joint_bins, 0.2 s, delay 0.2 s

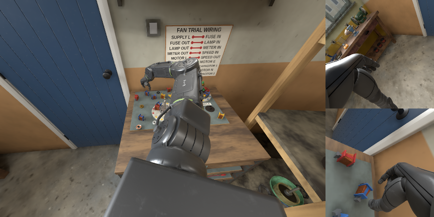R joints 33 95 -58 63 98 -31 -12, 378 -759 933, -9 -24 -97, 94 -35 0, 25, tips 12 14 104, 13 65 105, 5 36 62, -8 34 55, -18 33 50. L joints -30 128 25 121 78 -44 66, 504 262 1066, 0 0 -100, -100 0 0, 81, tips 13 10 103, 18 -89 104, 3 -90 105, -11 -90 102, -24 -88 86. Torso joints 731. Base. Head -75 43. Camera 74 -82 1406, 19 -71 -68, -97 -26 0

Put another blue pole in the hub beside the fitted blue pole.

125 123 125 125 125 133 132 77 128 128 128 128 128 128 128 128 128 128 128 128 128 128 128 128 128 128 128 128 128 128 255 128 128 128 128 128 128 128 128 128 128 128 128 128 128 128 128 128 128 128 128 128
